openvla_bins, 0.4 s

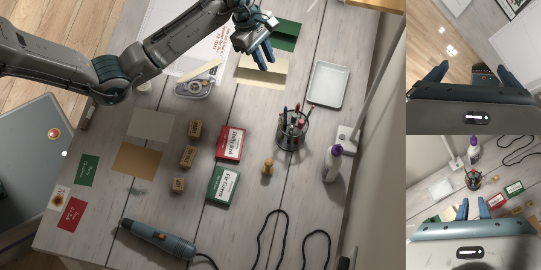R 155 -179 1656, 37 68 64, -65 68 -34, 21. L -176 -695 1994, 1 43 90, 50 78 -37, 110. Camera 1698, -1 -43 -90

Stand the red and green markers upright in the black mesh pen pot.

done
